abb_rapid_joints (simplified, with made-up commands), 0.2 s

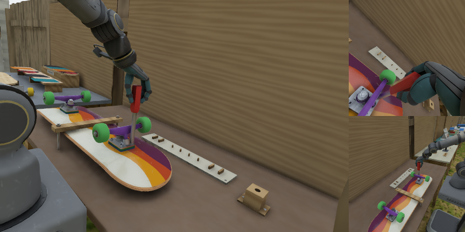R joints -17 -16 4 129 -25 35 42, 409 100 237, 0 0 -100, 100 -8 0, 20, tips 12 24 104, 18 58 105, 3 56 104. Torso joints 584. Base. Camera 33 -398 377, 72 64 -28, 68 -72 14
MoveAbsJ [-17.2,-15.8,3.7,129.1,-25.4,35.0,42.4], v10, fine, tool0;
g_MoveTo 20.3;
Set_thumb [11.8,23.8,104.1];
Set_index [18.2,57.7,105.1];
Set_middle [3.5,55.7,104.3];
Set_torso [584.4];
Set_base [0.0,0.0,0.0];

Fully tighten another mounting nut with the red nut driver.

MoveAbsJ [-15.0,-15.1,7.6,128.3,-29.1,38.1,51.6], v80, fine, tool0;
g_MoveTo 5.7;
Set_thumb [23.9,44.3,96.2];
Set_index [16.5,42.4,100.1];
Set_middle [3.6,52.9,103.3];
Set_base [0.0,0.2,0.0];
